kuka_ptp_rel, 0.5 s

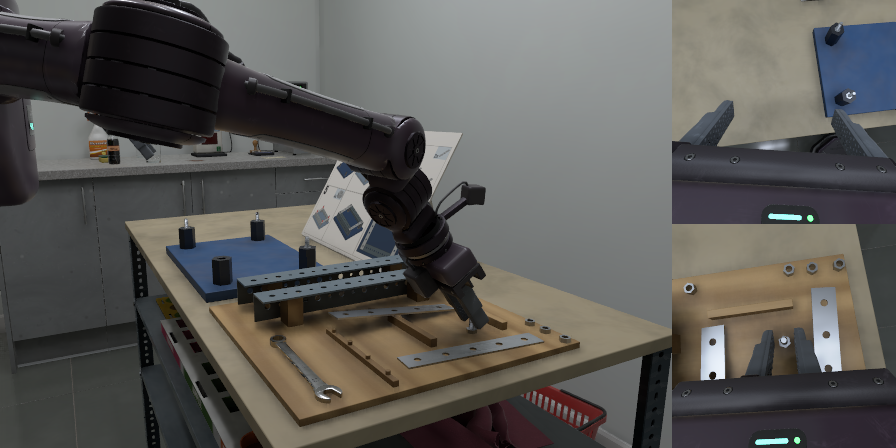R joints 77 60 -91 85 -45 -20 -70, 646 -358 36, 57 -3 -82, -6 -100 0, 22. L joints 69 130 -61 135 -52 16 -81, 358 432 217, 56 -11 -82, -20 -98 0, 110. Torso joints 721. Base. Camera 162 -903 309, 45 87 -20, 89 -46 -1

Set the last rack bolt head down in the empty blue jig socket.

R: PTP_REL {A1 0.00, A2 0.12, A3 0.27, A4 0.22, A5 -0.32, A6 -0.09, A7 0.10}
R: GRIP(18.9)
L: PTP_REL {A1 0.03, A2 0.03, A3 0.24, A4 -0.01, A5 -0.16, A6 0.17, A7 0.08}
SET_torso({t1 -1.1})
